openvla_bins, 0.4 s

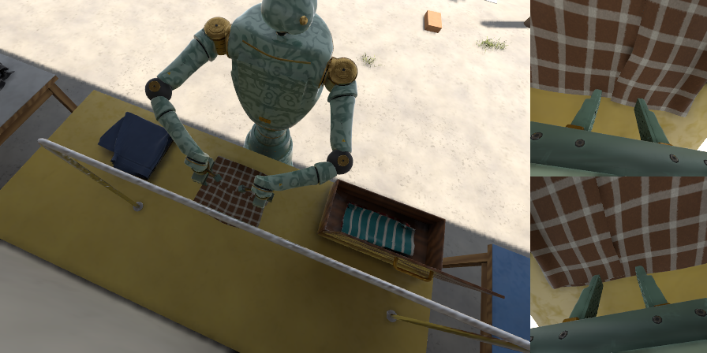R -261 6 1092, -3 34 94, -36 87 -33, 49. L -13 105 1071, -3 34 94, 36 -87 33, 49. Base. Camera 1073, 6 -40 -92

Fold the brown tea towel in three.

114 158 114 124 126 128 113 117 159 114 124 126 128 113 128 128 128
